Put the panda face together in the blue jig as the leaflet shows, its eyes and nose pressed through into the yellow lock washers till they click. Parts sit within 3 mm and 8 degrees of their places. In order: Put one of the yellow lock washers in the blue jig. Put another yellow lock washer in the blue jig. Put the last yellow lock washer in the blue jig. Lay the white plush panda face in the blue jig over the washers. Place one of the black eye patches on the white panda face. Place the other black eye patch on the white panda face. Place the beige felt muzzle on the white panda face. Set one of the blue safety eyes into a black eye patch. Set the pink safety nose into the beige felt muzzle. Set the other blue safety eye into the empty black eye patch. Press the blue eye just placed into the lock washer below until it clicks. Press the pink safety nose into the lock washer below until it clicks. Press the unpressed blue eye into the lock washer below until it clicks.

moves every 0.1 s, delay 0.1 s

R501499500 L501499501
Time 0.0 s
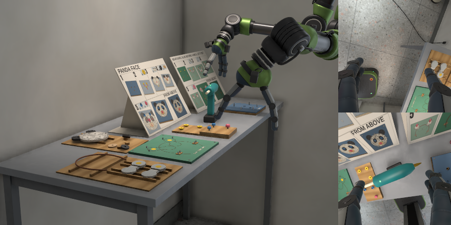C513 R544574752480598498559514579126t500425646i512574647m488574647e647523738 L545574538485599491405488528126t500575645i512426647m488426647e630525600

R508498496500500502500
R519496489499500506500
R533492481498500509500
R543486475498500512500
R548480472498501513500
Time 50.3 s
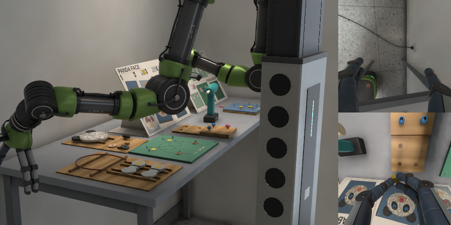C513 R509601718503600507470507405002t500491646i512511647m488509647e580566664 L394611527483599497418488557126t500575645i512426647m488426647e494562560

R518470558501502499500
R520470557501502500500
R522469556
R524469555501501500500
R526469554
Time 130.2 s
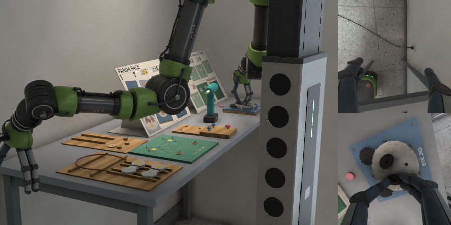C513 R583615795505600505573500432019t500482645i512518647m488518646e583560695 L394611528483599497418488557126t500575645i512426647m488426647e494562560

Rt500496500i500504500m500504500
hold
Rt500497500m500502500
hold
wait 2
R500500500499496501500i500500499
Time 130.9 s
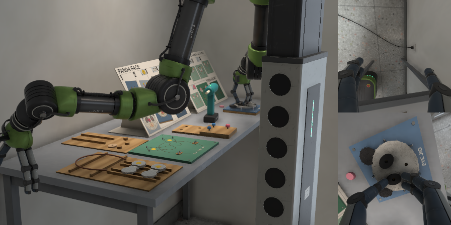C513 R583615795505600505573500432028t500477646i512522647m488522646e583560695 L394611528483599497418488557126t500575645i512426647m488426647e494562560

R500500501498492502500
R501500501497489503500
R501500501496488504500
R501500501497491503500
R501500501498494502500
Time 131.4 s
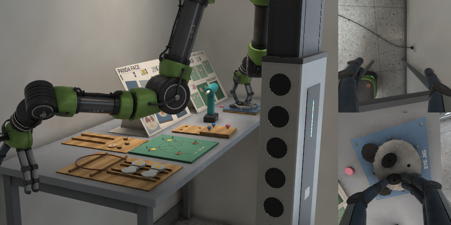C513 R583615796501600501581500442028t500477646i512522646m488522646e584559699 L394611528483599497418488557126t500575645i512426647m488426647e494562560

hold
hold
hold
Rt500504500i500497500m500496500
Rt500505500i500496500m500495500
Rt500505500
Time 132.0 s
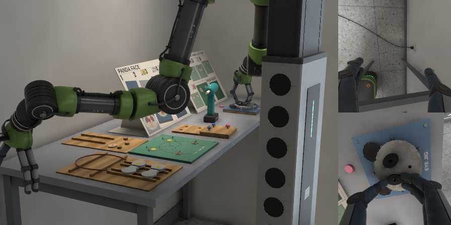C513 R583615796500600500583500445027t500478646i512522646m488521646e585558701 L394611528483599497418488557126t500575645i512426647m488426647e494562560

Rt500505500i500496500m500495500
Rt500505500i500496500m500495500
Rt500505500i500496500m500495500
Rt500502499i500499500m500498499
Rt500506497i500497499m500496498
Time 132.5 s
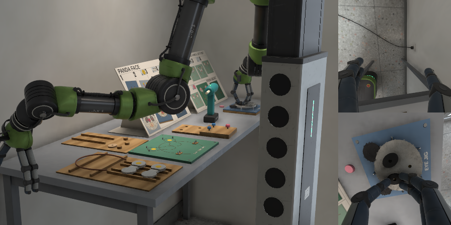C513 R583615796500600500583500445017t500483646i512518647m488516647e585558701 L394611528483599497418488557126t500575645i512426647m488426647e494562560

hold
hold
hold
R500498499
R500497499500501500500
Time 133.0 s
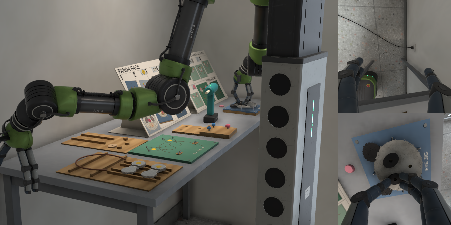C513 R583615796500600500583500445017t500484645i512518647m488517647e585558701 L394611528483599497418488557126t500575645i512426647m488426647e494562560

R500496499500505500500
R501497499500510500500
R501499499500514500500
R501499499500516500500
R500500498500516500500
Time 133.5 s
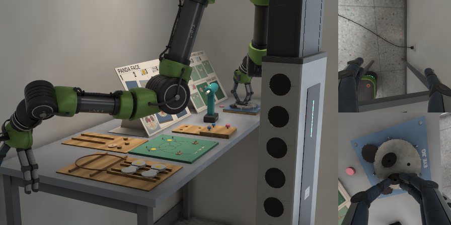C513 R583614796500600500578500437017t500484645i512518647m488517647e584559699 L394611528483599497418488557126t500575645i512426647m488426647e494562560

R500500498500516500500
R500499499501516500500
R501499499501515500500
R501500499500511500500
R500502499
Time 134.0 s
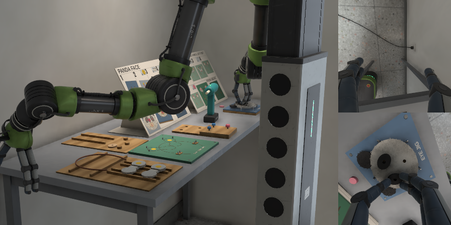C513 R583614795500600500560500420017t500484645i512518647m488517647e583560696 L394611528483599497418488557126t500575645i512426647m488426647e494562560

hold
hold
hold
hold
Rt500504498m500496498
Rt500500499i500499499m500499499
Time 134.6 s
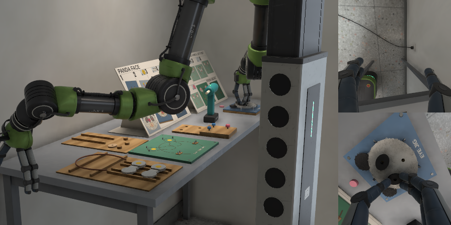C513 R582615795500600500556500417017t500484645i512518647m488517647e583560695 L394611528483599497418488557126t500575645i512426647m488426647e494562560

Rt500496500i500501499m500502499
Rt500495501i500503500m500504500
Rt500495500
Rt500497500
Rt500499500
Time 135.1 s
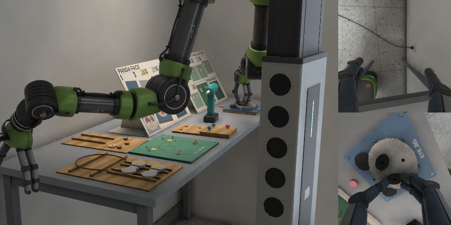C513 R583615795500600500556500417024t500479645i512520647m488520646e583560695 L394611528483599497418488557126t500575645i512426647m488426647e494562560

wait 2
R501491499t500491500i500509500m500509500
R500481498t500487500i500513500m500513500
R495467494501498500500
R488458488501496500500
R481451481501494500500
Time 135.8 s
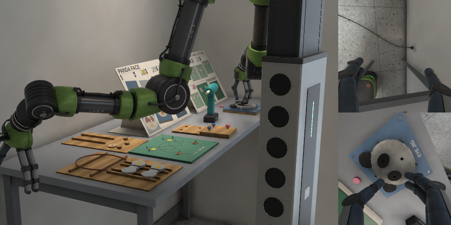C513 R582610795500600500556500417047t500467645i512531647m488531647e583561695 L394611528483599497418488557126t500575645i512426647m488426647e494562560

R475448476500492500500
R471448471500490500500
R468450468500488500500
R465455465500487500500
R462460463500486500500
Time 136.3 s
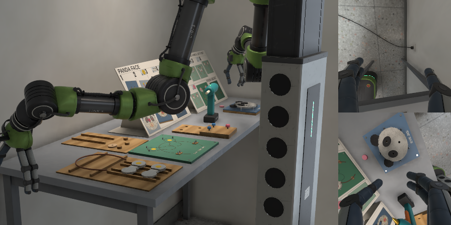C513 R571588784500600502566501425051t500465645i512534647m488534647e580562689 L394611528483599497418488557126t500575645i512426647m488426647e494562560

R459466460499484500500
R456472458499482500500
R454479456499481500500
R453484455498481500500
R453490453498480500500
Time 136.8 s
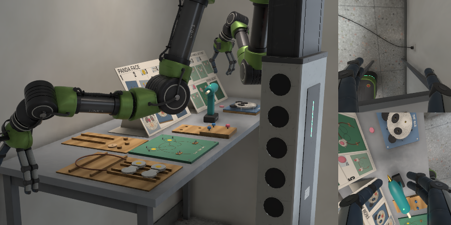C513 R553573767501600503582501443051t500465645i512534647m488534647e577564684 L394611528483599496418488557126t500575645i512426647m488426647e494562560

R452493453498480500500
R453498452499479500500
R453500452499479501500
R453504452498479501500
R453505452498479501500
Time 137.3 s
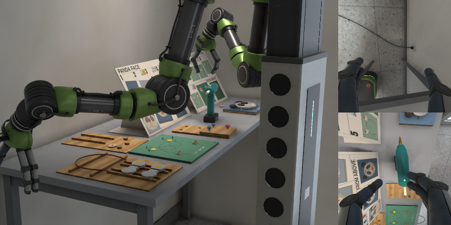C513 R533571747501600502595499470051t500465645i512534647m488534647e575565676 L394611528483599497418488557126t500575645i512426647m488426647e494562560

R454508451498478501500
R454509451499478501500
R455511450499478501500
R456512450499478501500
R457513449499478501500
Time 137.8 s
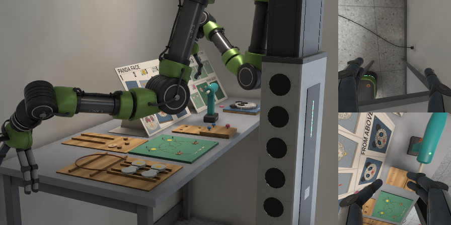C513 R514573728501600501600499499051t500465645i512534647m488534647e575566670 L394611528483599497418488557126t500575645i512426647m488426647e494562560

R458514449499478502500
R459515448499478502500
R460516448499478502500
R461517448499478502500
R461518448499478502500
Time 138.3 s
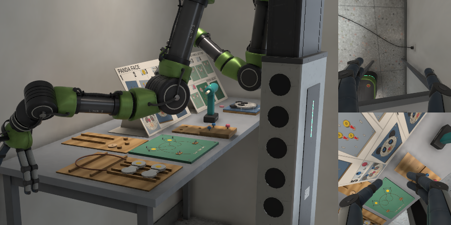C513 R494580703500600501594500534051t500465645i512534647m488534647e574566668 L394611527483599497418488557126t500575645i512426647m488426647e494562560

R462519448500478502500
R461520448500478502500
R461521449500479502500
R460522450500479501500
R459522451500480501500
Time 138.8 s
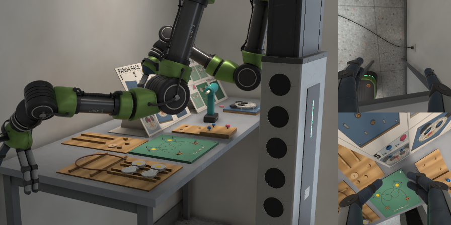C513 R477588681498600501578501562051t500465645i512534647m488534647e568565667 L394611527483599497418488557126t500575645i512426647m488426647e494562560

R458522452500481501500
R457523454499482500500
R456525456499482500500
R457526459499483500500
R459527463499485500500
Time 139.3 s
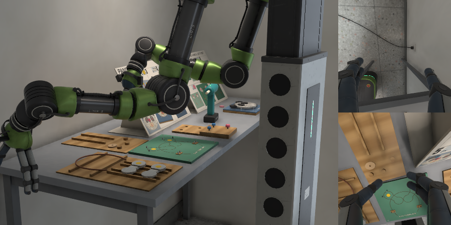C513 R459598660499600501557500582051t500465645i512534647m488534647e553562666 L394611527483599497418488557126t500575645i512426647m488426647e494562560

R465528469499488500500
R472528476499491500500
R482527483500493500500
R489524490
R496516495
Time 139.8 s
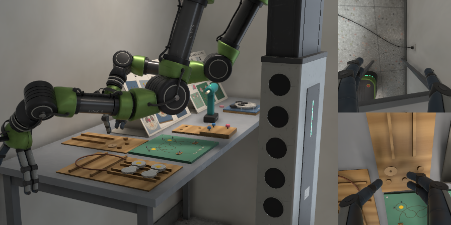C513 R444610647500600500542500591051t500465645i512534647m488534647e538556664 L394611527483599497418488557126t500575645i512426647m488426647e494562560

hold
hold
R501500500
hold
R501501500
R501506500
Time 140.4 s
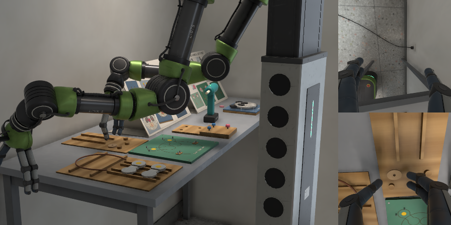C513 R443614646500600500541500591051t500465645i512534647m488534647e537556663 L394611527483599497418488557126t500575645i512426647m488426647e494562560

R502513500
R502516500499501500500
R502516500
R502513500
R501510500
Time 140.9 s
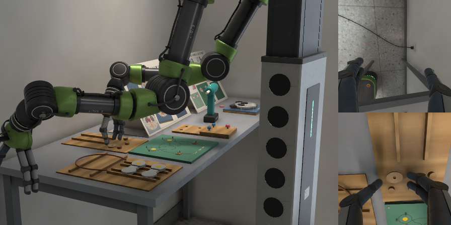C513 R443618646500600500541500591051t500465645i512534647m488534647e536556663 L394611527483599497418488557126t500575645i512426647m488426647e494562560

hold
hold
R502500500
hold
hold
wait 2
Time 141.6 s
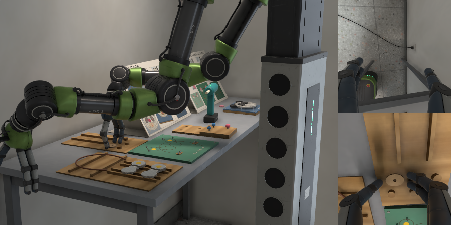C513 R443622646500600500541500591051t500465645i512534647m488534647e536555663 L394611527483599497418488557126t500575645i512426647m488426647e494562560

hold
R502499501
hold
hold
R501499500
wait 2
Rt500505500i500495500m500495500
hold
Rt500505500i500495500m500495500
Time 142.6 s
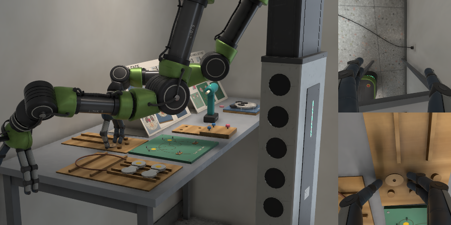C513 R443622646500600500541500591050t500466645i512533647m488533647e536555663 L394611527483599497418488557126t500575645i512426647m488426647e494562560

Rt500505500i500495500m500495500
Rt500505500i500495500m500495500
Rt500505500i500495500m500495500
Rt500505500i500495500m500495500
Rt500505500i500495500m500495500
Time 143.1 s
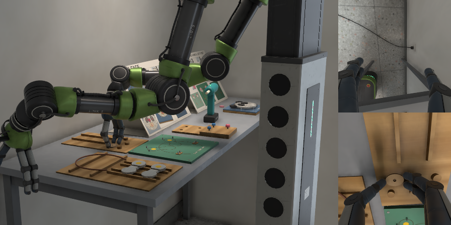C513 R443622646500600500541500591034t500474645i512525647m488525647e536555663 L394611527483599497418488557126t500575645i512426647m488426647e494562560

Rt500505500i500495500m500495500
Rt500499500i500494500m500495500
Rt500499500i500499500m500494500
Rm500494500
Rm500494500
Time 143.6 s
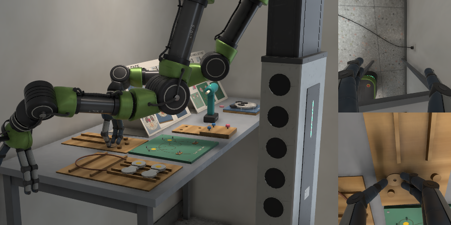C513 R443622646500600500541500591026t500477646i512520647m488521647e536555663 L394611527483599497418488557126t500575645i512426647m488426647e494562560

Rt500502499i500497499m500498499
Rt500506498i500494498m500496498
Rt500507498m500495497
Rm500495498
hold
hold
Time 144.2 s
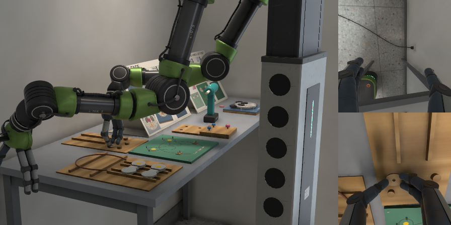C513 R443622646500600499541501591022t500479645i512518646m488518647e536555663 L394611527483599497418488557126t500575645i512426647m488426647e494562560

R502498500
R502495500
R501492500t500503500m500496499
R501489501t500502500i500498500m500497499
R503484501501498501500
R508479503502495502500
R515471506505491503500
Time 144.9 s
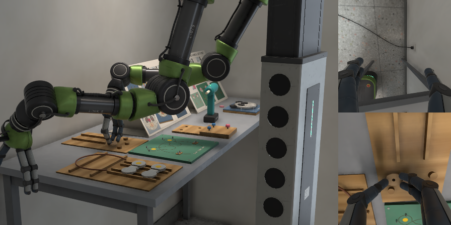C513 R443619646500600500541500591022t500478645i512517646m488518646e537556663 L394611527483599497418488557126t500575645i512426647m488426647e494562560

R524465511508488504500
R532462517510485505500t500503499i500498499m500497499
R539461522512483506500
R544464527514482506500t500504499i500497499m500496499
R548467530515482505500
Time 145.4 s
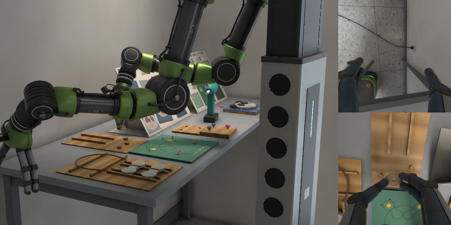C513 R453604651492599510524492597022t500478645i512517646m488518646e548560664 L394611527483599497418488557126t500575645i512426647m488426647e494562560

R550473534516483504500
R551478537517484503500
R552487542517484502500
R551494545517484502500
R548502548517484501500
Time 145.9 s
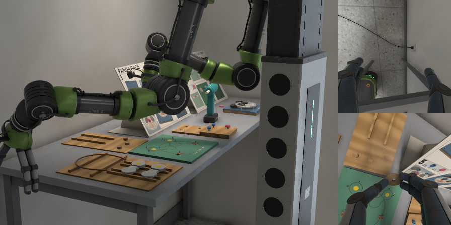C513 R471593665480594527503473596022t500478645i512517646m488518646e567565664 L394611527483599497418488557126t500575645i512426647m488426647e494562560

R544507550517484500500
R539510551517483499500
R534511552516482498500
R528509552516481498500
R523506553515481498500
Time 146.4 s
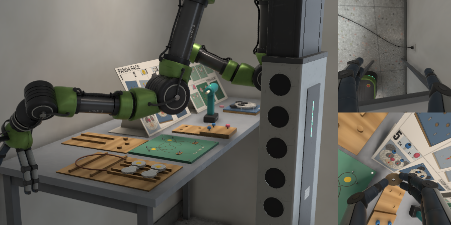C513 R491595689468584544478448583022t500478645i512517646m488517646e585566663 L394611527483599497418488557126t500575645i512426647m488426647e494562560

R519500554514481499500
R515494555513481499500
R513487557513480499500
R512481559514480498500
R513475560514481498500
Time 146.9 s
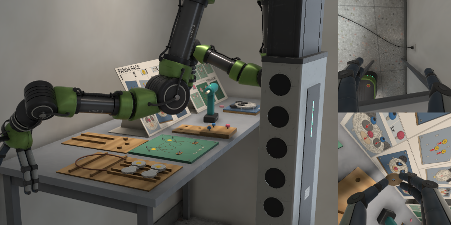C513 R498595710457576549458435564022t500478645i512517646m488517646e589565659 L394611527483599497418488557126t500575645i512426647m488426647e494562560

R515471560514481498500
R518469559513482497500
R521469559513482495500
R525470557513482494500
R528471556513481493500
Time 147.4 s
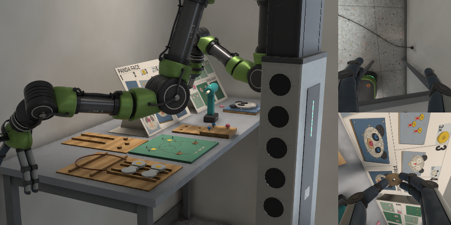C513 R504582738444568548440427532022t500478645i512517646m488517646e582566662 L394611527483599497418488557126t500575645i512426647m488426647e494562560

R532474552512481492500
R535478549511482490500
R537483545510482489500
R538487541509482488500
R540492538508482487500
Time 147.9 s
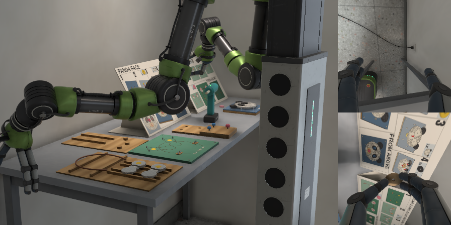C513 R517571760439567542426432501022t500478645i512517646m488517646e575565672 L394611527483599497418488557126t500575645i512426647m488426647e494562560

R540496535507483486500
R540501531506483486500
R540504529505483485500
R541508526504483485500
R541511524504483485500
